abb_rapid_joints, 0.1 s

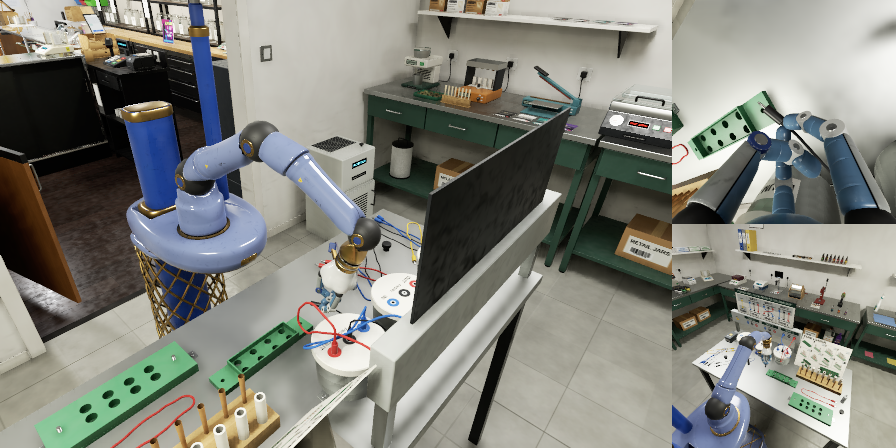R joints -4 53 5 72 -10 78 -15, 543 27 69, -36 -15 -92, 82 41 -39, 15, tips 0 28 101, 8 3 143, -8 4 143. Torso joints 580. Base. Camera 1102 -564 794, -57 64 -51, 75 67 2
MoveAbsJ [-3.6,53.0,5.0,71.7,-10.1,78.2,-15.0], vmax, fine, tool0;
g_MoveTo 14.8;
Set_thumb [0.0,28.2,100.6];
Set_index [8.0,3.3,143.4];
Set_middle [-8.4,4.0,143.4];
Set_torso [580.0];
Set_base [0.0,0.0,0.0];

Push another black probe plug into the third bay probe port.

MoveAbsJ [-3.0,45.5,7.4,78.8,-16.1,76.3,-28.9], vmax, fine, tool0;
g_MoveTo 0.0;
Set_thumb [0.0,28.2,100.5];
Set_index [1.8,3.2,140.7];
Set_middle [-1.5,3.4,140.1];
